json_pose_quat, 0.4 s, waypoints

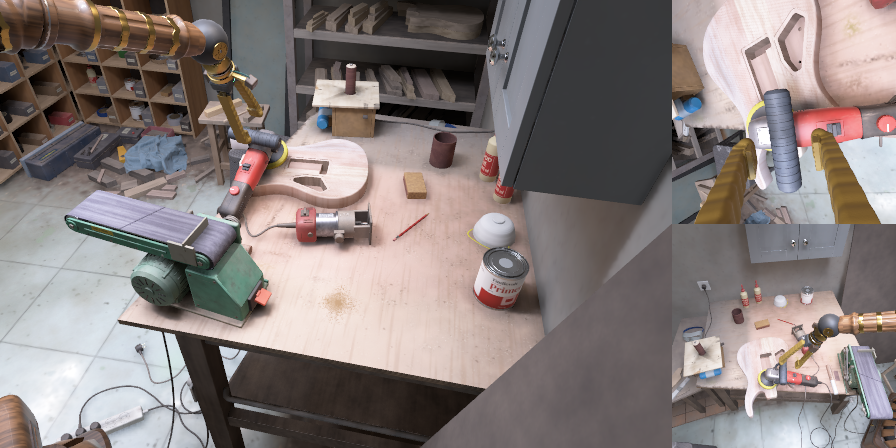R 957 426 248, 36 29 -88, -71 -52 -47, 70. Camera 501 -690 908, 43 62 -66, 83 -55 2
{"arm": {"position": [0.957, 0.426, 0.248], "rotation": [0.220, -0.867, 0.435, -0.099], "gripper": 0.070}}

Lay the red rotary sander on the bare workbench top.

{"arm": {"position": [0.985, 0.456, 0.180], "rotation": [0.222, -0.867, 0.435, -0.101]}}
